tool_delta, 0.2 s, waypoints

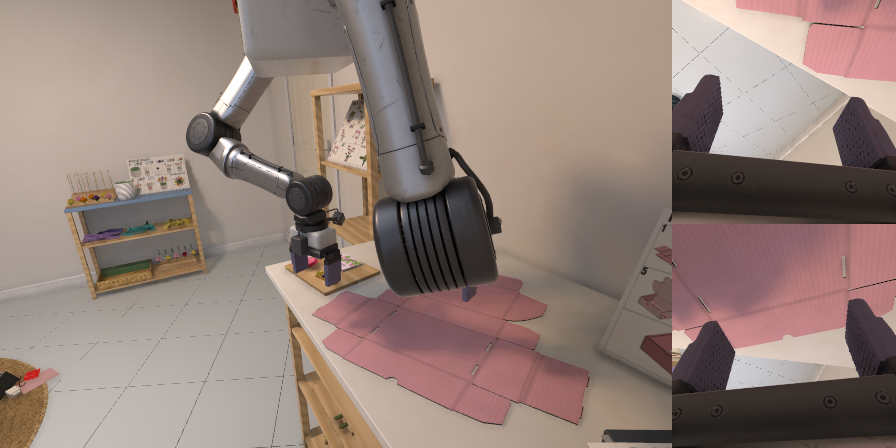R 186 344 631, -1 100 0, 71 1 -70, 94. L -67 345 720, 0 100 0, 71 0 -70, 94. Base. Camera 1293, -2 31 95, 100 7 0

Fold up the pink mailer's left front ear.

R500500500500500500500 L500500500 B504487533
